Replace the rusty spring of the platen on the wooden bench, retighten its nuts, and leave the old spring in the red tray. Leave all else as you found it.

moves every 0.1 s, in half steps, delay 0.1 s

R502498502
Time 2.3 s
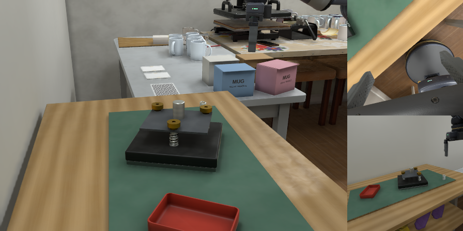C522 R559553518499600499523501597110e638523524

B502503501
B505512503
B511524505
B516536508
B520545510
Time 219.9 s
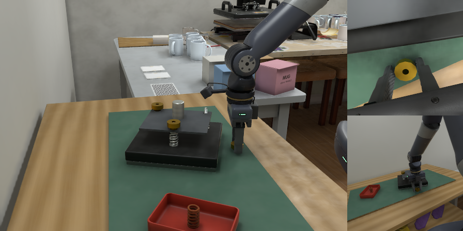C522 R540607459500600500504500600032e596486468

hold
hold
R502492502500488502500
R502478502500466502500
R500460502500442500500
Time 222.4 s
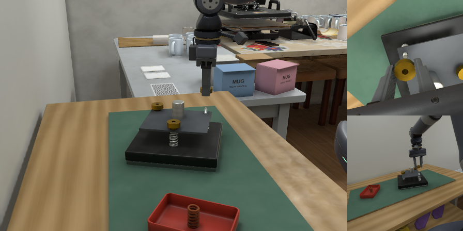C522 R520573472500600500487500401031e599484475

R504528502
R502534500
R502532500
R502526500
R502518500
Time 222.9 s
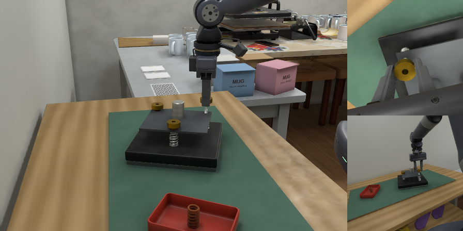C522 R521581472500600500487500401031e596485475

R502512500
R502508502
R502504502
hold
hold
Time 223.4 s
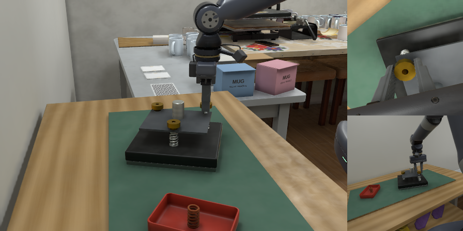C522 R521584472500600500487500401031e595486475

R502506500
R502514500500506500500
R502512500500530500500
R502504500500558500500
R502504500500584500500
R502504500500604500500
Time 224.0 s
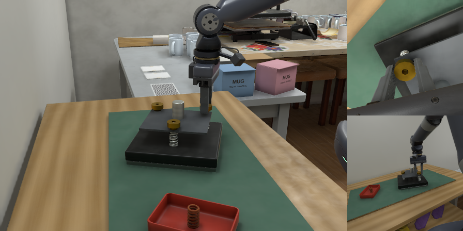C522 R520585472500600500458500409031e595486475

R502504500500610500500
R502504500500612500500
R502504500502612500500
R502504500502612500500
R502504500502612500500
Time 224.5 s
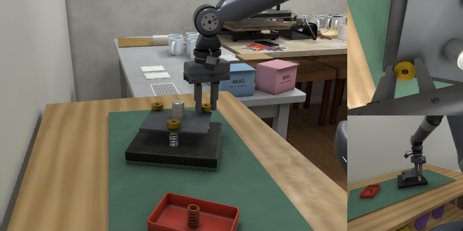C522 R520585472500600500401500488031e595487475

R502504500502614500500
R502504500502612500500
R502504500502614500500
R502504500502614500500
R502504500502612500500
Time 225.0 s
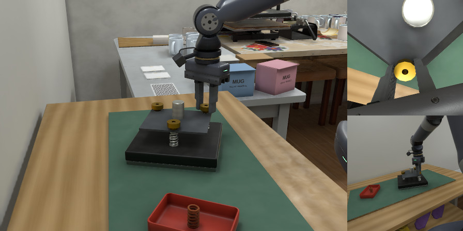C522 R520585472500600499449501586031e595486475

R502504500502614500500
R502504500502614500500
R502504500502612500500
R502504500502612498500
R502504500502612498500
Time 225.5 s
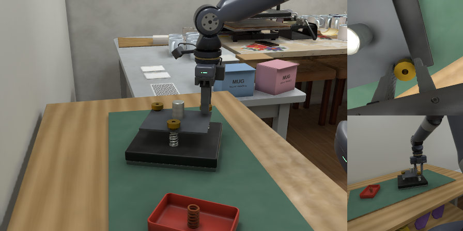C522 R520585472499600499540501592031e595486475

R502504500502614498500
R502502500502614498500
R502502500502612498500
R502502500502612498500
R502502500502612498500
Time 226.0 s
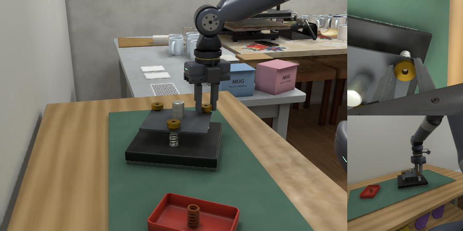C522 R520585472499600499599501511031e595486475

R502502500500612498500
R502502500500614498500
R502502500500614498500
R502502500500608498500
R502502500500596498500
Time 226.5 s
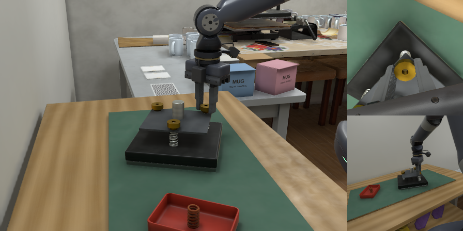C522 R520586472499600500560500420031e595486475

R502502500500576500500
R502502500500542500500
R502502500500516498500
hold
hold
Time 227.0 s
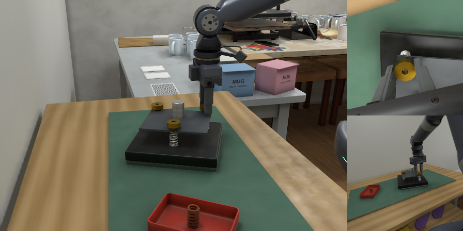C522 R520586472500600500518500402031e595486475

R502502500500500500510
R502502500500500500509
hold
hold
R502498502500494500500
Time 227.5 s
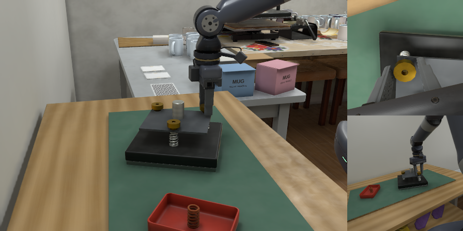C522 R520586472500600500518500402040e595487475

R502498502500470500500
R504498500500442500500
R504500500500414498500
R502500502500398498500
R500498502498390500500
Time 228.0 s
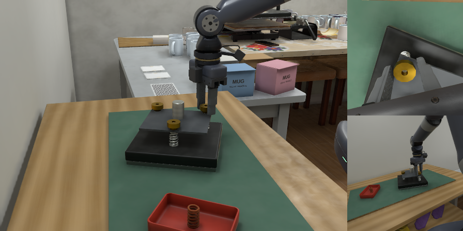C522 R521586472500600500563500422040e594487475

R502498500498388500500
R502498500500388500500
R502500500500390500500
R502500502498388500500
R502498502498390500500
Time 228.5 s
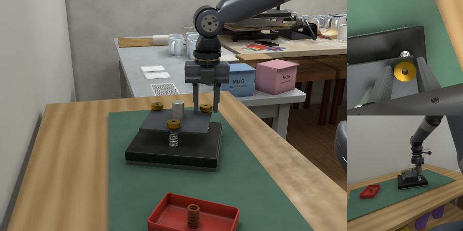C522 R520586472500600500599500516040e594487475

R502498502500390500500
R502498500500388500500
R502498500500390498500
R502498500500388498500
R502500500500388500500
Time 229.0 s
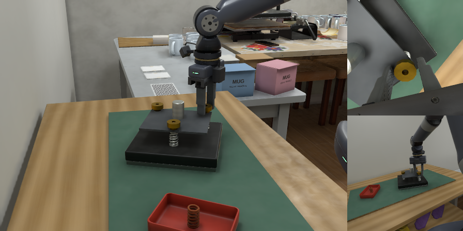C522 R520586472500600500536500593040e594487475

R502500502498388500500
R504498502498390500500
R502498502500388500500
R502498500500388500500
R502500500500388500500
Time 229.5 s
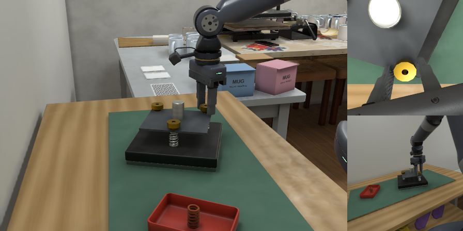C522 R520586473500600500438500578040e594487475

R502500500500390500500
R502498500500388500500
R502498502500390498500
R502498502500390498500
R502498500498390500500
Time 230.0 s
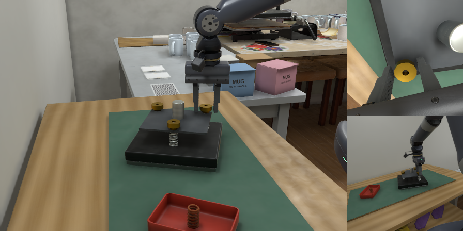C522 R520586472500600500403500474040e594487475

R502498500498390500500
R502500502500390500500
R502500502500392500500
R502498500500404500500
R502498500498426500500
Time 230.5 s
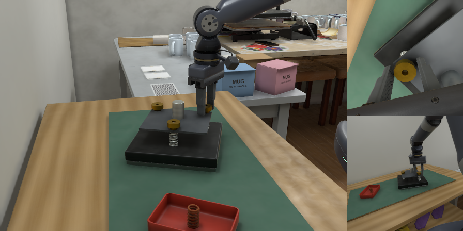C522 R520586472500600500461500408040e594487475

R502498500498456500500
hold
hold
hold
R502500502500500500460
hold
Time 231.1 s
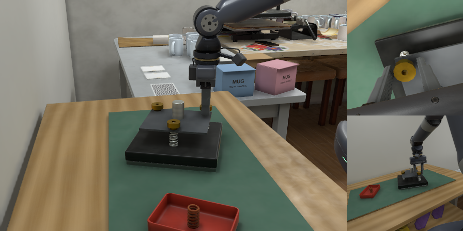C522 R520586472500600500487500401040e594487475

hold
R502498500
hold
hold
R502498500500516500500
R502498500500544500500
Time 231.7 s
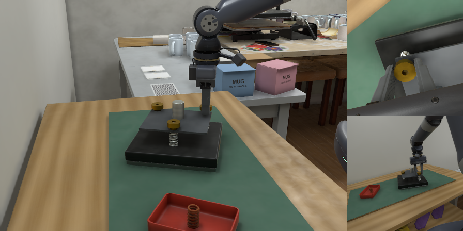C522 R520586472500600500482500402032e594487475

R502498500502572500500
R502498500502596500500
R502498500502610500500
R502498500502612500500
R502498500502610500500
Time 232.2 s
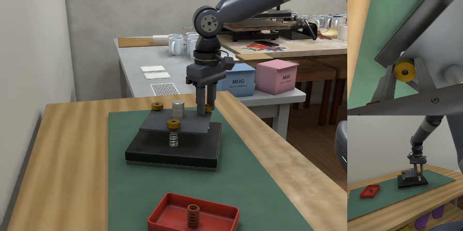C522 R520586472500600499419500442032e594487475

R502498500502610500500
R502498500502610500500
R502498500502614500500
R502498500502612500500
R502498500502610500500
